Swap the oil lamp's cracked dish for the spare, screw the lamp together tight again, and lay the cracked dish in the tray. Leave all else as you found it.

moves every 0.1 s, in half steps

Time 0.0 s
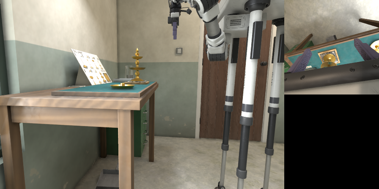C507 R551445521501600500478500402110e567421440

hold
Re490508501
Re475520504
hold
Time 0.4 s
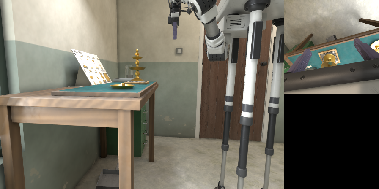C507 R551445522500600500478500402110e564423441

hold
hold
hold
B500497500
B499491500
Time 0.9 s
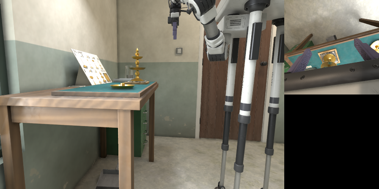C507 R551445522501600500478501402110e564423441

B499484500
B498477500
B498471500
B497466500
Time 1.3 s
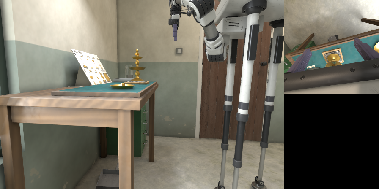C507 R554445532501600500478501402110e566423449

B497462500
B496460500
B496459500
B497459500
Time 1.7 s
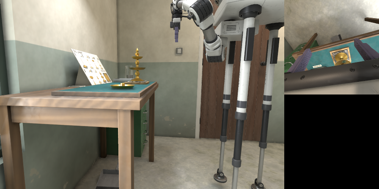C507 R559445546501600500478500402110e572423465

B497460500
B497463500
B497467500
B498471500
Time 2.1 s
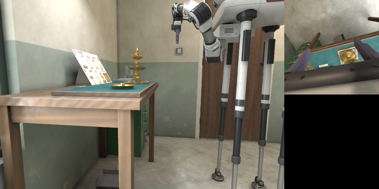C507 R564445563500600500478500402110e576423481

B498477500
B499483500
B499490500
hold
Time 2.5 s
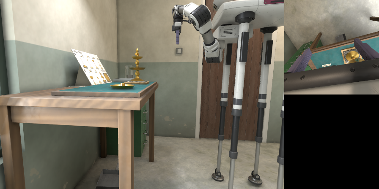C507 R566445569500600500478500402110e579423488

hold
hold
hold
hold
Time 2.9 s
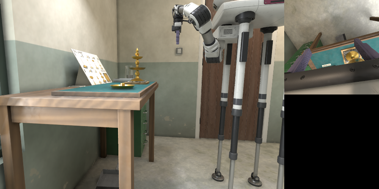C507 R566445569501600500478500402110e579423488

R485500498500498500460
R466502495500496500460
R439504491500494500460
R416506487500492500500e483510506
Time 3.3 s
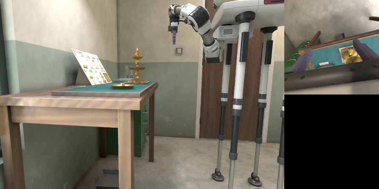C507 R559445568501600500480501402105e577425488

R400506486499490502460e481508510
R394506485499488502470e478508515
R390506484499488502500e473508519
R388506483501488503500
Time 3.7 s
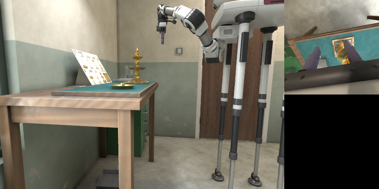C507 R535447564501600500489500401060e572426492

R388506483501488503500
R388506483499488502500
R387506485499488502500
R389506486499488502500
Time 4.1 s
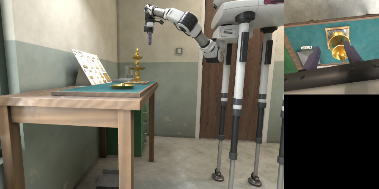C507 R511448561501600500498500400060e564428498

R394506485501488503500
R405504486501490503500
R428504490500492504500
R453502494498494503500
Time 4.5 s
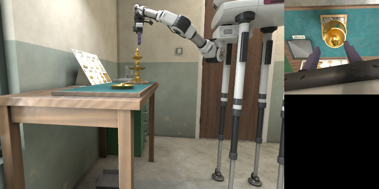C507 R494450558501600500505500400060e557429507

R477500496
hold
R498500499
hold
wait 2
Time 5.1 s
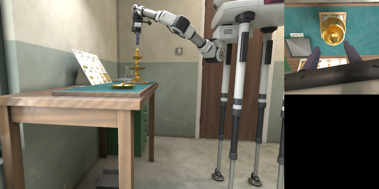C507 R492449558500600500506500400060e557429509

R499514497500500500484
R498530495
R498548492
R498556492
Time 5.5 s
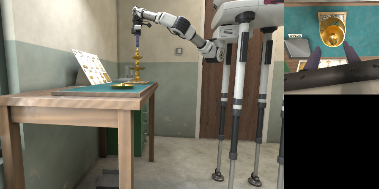C507 R492455557500600500506500400049e556432506

R498558495
R500554496e505520478
R499544497
R499534497
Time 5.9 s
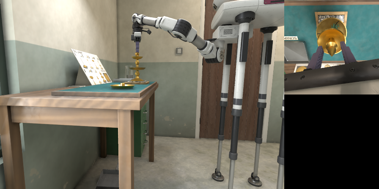C507 R491466556500600500506500400044e557437502

R500520500
hold
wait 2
R499500502500500500476
hold
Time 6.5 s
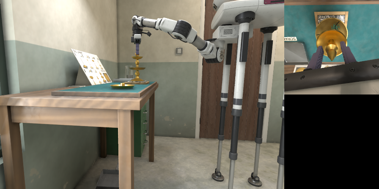C507 R491469556500600500506500400044e557438501

hold
hold
hold
hold
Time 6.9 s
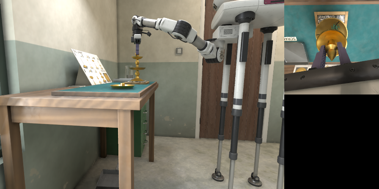C507 R491469556500600500506500400029e557438501

hold
hold
R500500500500492500500
R500500500500476500500
R500500500502448501500
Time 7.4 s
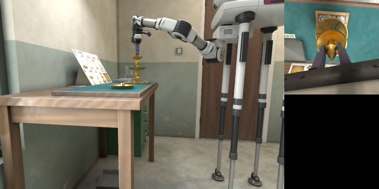C507 R491469556500600500517500402029e557438501

R500500500502416501500
R500500500503394499500
R500500500503388499500
R500500500502386501500
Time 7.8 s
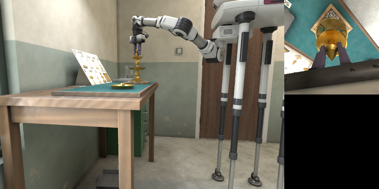C507 R491469556500600500573500432029e558434502

R500500500502386501500
R500500500502386501500
R500500500502386501500
R500500500502386501500e507490499
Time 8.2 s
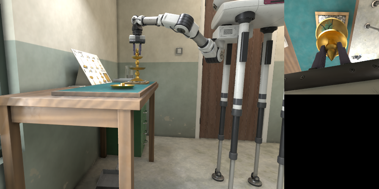C507 R491469556500600500598500519029e561429502

R502500501502386501500e504496497
R502500501500386500500e504498497
R503500499500388500500e499502497
R503500499500388500500
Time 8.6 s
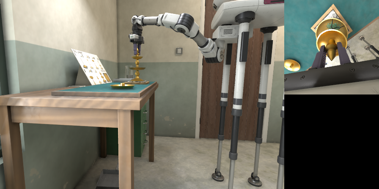C507 R491469556500600500553500585029e561429502

R502500501500386500500e499506497
R502500501502386501500
R502500501502386501500e503500499
R502500501502386501500e498504499
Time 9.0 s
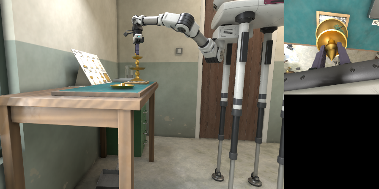C507 R491469556499600500483500599029e561428502

R502500501503386499500
R503500502503386499500e498502499
R502500501503386499500
R502500501502388501500e497508498
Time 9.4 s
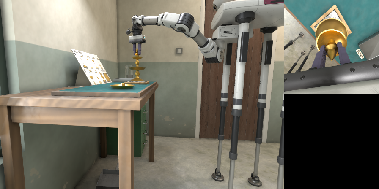C507 R491469556500600500416500554029e561428502

R502500501502388501500e497506498
R501500503502386501500
R501500503502386501500
R501500503502408501510
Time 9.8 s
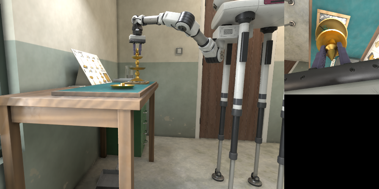C507 R491469556500600500406500466029e562427503

R501500503500450500500
R501500503500482500500
hold
hold
hold
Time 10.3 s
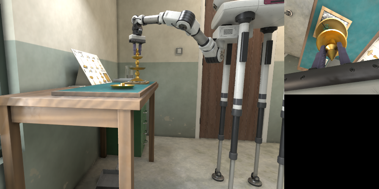C507 R491469556500600500412500453029e563425503

hold
hold
R500500500
hold
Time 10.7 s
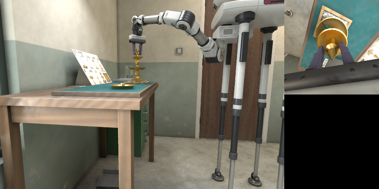C507 R491469556500600500412500453039e563425504

hold
hold
R500500500500544500500
R500500500500590500500
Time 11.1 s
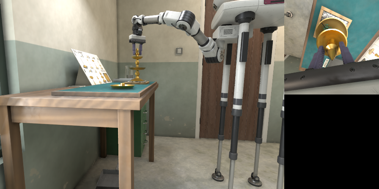C507 R491468556500600500407500463039e563425503

R500500500500610500500
R500500500500612500500e486532492
R500500500500612500500
R500500500497612501500
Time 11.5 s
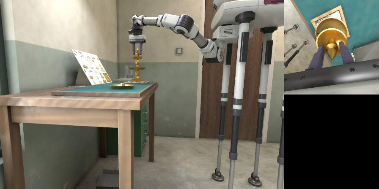C507 R491468556500600501409500542039e560432502

R500500500497612501500
R500500500500612500500
R500500500500612500500
R500500500500612500500
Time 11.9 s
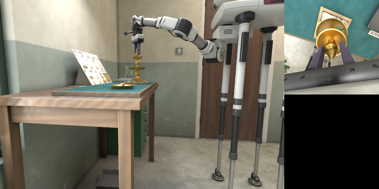C507 R491468556500600500459500591039e558436501

R500500500497612501500
R498502499497610501500e496508500
R500500500500612500500e500498500
R500500500500612500500
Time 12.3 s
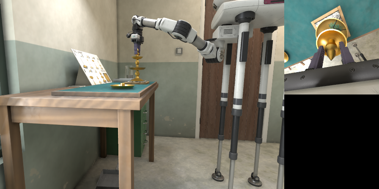C507 R491469556500600500538500592039e557438501

R500500500498612499500
R500500500498612499500e502496501
R500500500500612500500
R501500498500612500500
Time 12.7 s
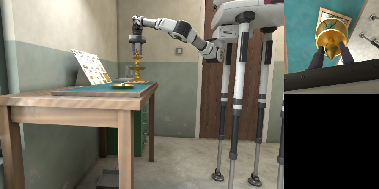C507 R491468556500600500594500535039e557439501

R500502500498612499500e502496501
R499500502498612499500e506486501
R500498500499612502500
R500500500500612500500e498508499
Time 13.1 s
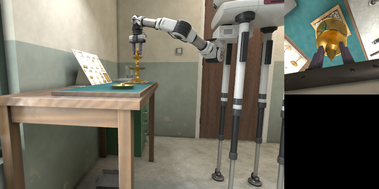C507 R491468556500600500585500447039e557438501

R500502500498610499500e502496501
R500500500498610499500
R500498500500612500500
R500500500500612500500e498508499
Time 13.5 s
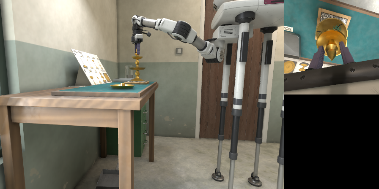C507 R491468556500600500520500402039e556440501

R500500500500612500500e504488500
R500500500497604501500
R500500500499566502500
R500502500500526500500
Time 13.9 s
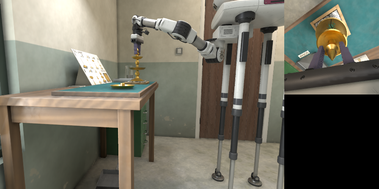C507 R491469556500600500454500411039e556439501

hold
R500498500500500500481
hold
R500500500
hold
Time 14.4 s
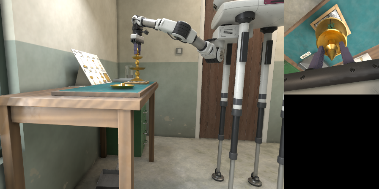C507 R491468556500600500452500412039e556439501

hold
hold
R500500500500492500500
R500500500500456500500
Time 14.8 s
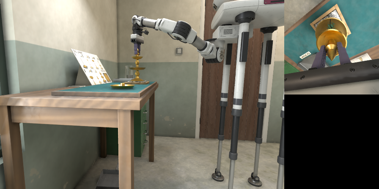C507 R491468556500600500452500412029e556439501

R500500500500414500500
R500500500500392500500
R500500500503390499500
R500500500503390499500
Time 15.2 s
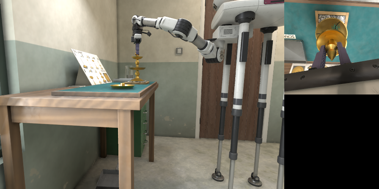C507 R491468556500600500521500402029e558436501

R500500500502388501500e512472502
R500500500502388501500
R500500500502388501500
R500500500502390501500
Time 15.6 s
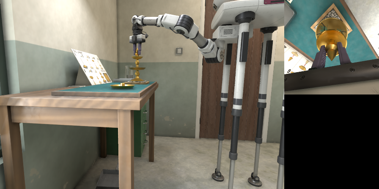C507 R491468556500600500586500448029e560430502

R500500500502390501500e504492500
R500500500502388501500
R502500501502388501500e504496497
R502500501502388501500e498508495
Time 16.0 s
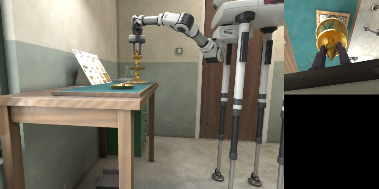C507 R491468556500600500597500526029e561428503

R502500501502390501500
R502500501502390501500e499506497
R503500499500390500500
R502500501500388500500e503496499
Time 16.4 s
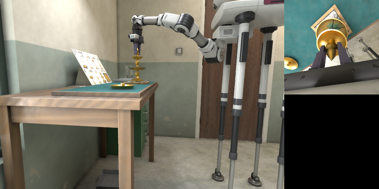C507 R491468556500600500548500588029e561429502

R502500501500388500500e499504497
R502500501502390501500
R502500501502390501500e499506497
R502500501503388499500
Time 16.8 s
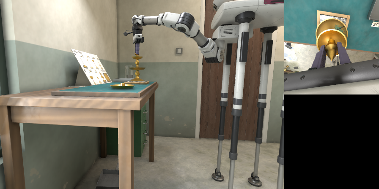C507 R491468556499600500479500598029e561428502

R502500501503388499500e500500500
R502500501503390499500e497506498
R502500501502390501500
R502500501502390501500e499506497
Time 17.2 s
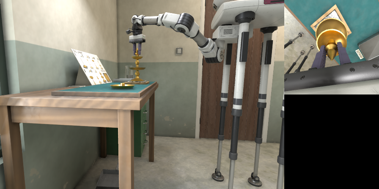C507 R491468556500600500410500544029e561428502

R502500501502388501500e497506498
R501500503502388501500
R501500503502396501510
R501500503502430501500
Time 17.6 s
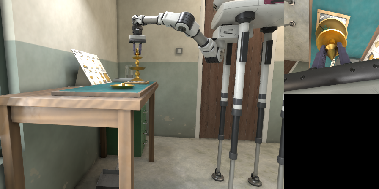C507 R491468556500600500406500466029e562427503

R501500503502468501500
R500500500
R499500497500498500500
hold
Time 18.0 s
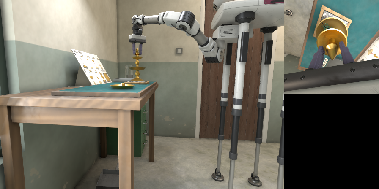C507 R491468556500600500412500453039e563425503

R500500500
hold
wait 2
R500500500500546500500
R500500500500592500500
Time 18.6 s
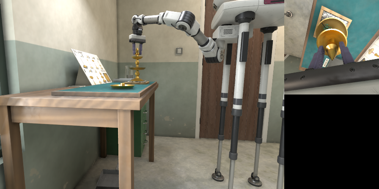C507 R491468556500600500407500464039e562426503

R500500500498610499500
R500500500497610501500
R500500500499612502500
R500502500500612500500
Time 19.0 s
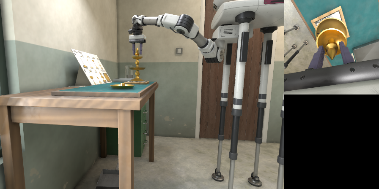C507 R491468556500600500409500542039e560431502

R500500500498612499500
R500500500498612499500
R500500500500612500500
R500500500500612500500e489528499
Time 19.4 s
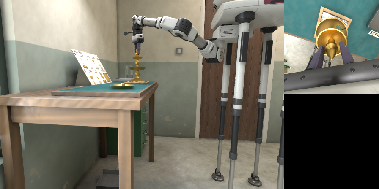C507 R491468556500600500459500591039e558436501

R500500500499612502500
R500500500499612502500e501500498
R500500500498612499500
R500500500498612499500
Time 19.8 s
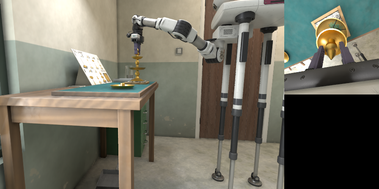C507 R491468556500600500539500592039e557438501

R499502502498612499500e500500500
R500500500500612500500e505488498
R501498498500612500500
R500500500500612500500
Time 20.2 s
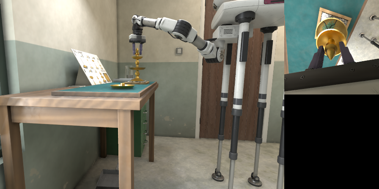C507 R492468556500600500597500525039e557438501

R499502502498612499500e502498501
R500500500497612501500
R501498498499612502500
R500500500500612500500e500498500
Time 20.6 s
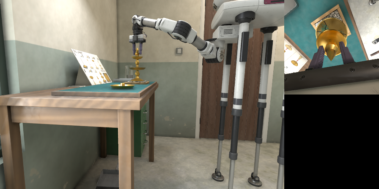C507 R491468556500600500590500456039e556439501

R499502502498612499500e503488502
R500498500498612499500
R500500500500612500500e497506501
R498502499500610500500e505494498
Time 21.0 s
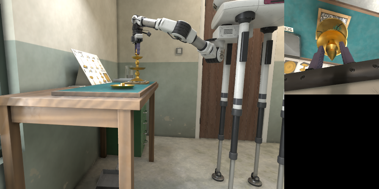C507 R491468556500600500519500402039e556439501

R500500500497612501500
R500498500497604501500
R500500500500566500500
R500500500500526500500
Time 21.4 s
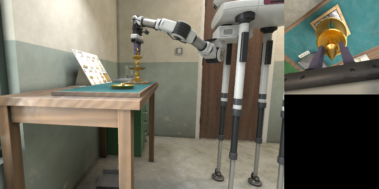C507 R491468556500600500453500412039e556440501

hold
R500500500500500500481
hold
hold
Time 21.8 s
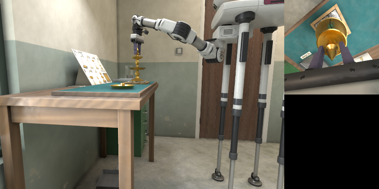C507 R491468556500600500451500413035e556440501

hold
hold
hold
R502500501500492500500
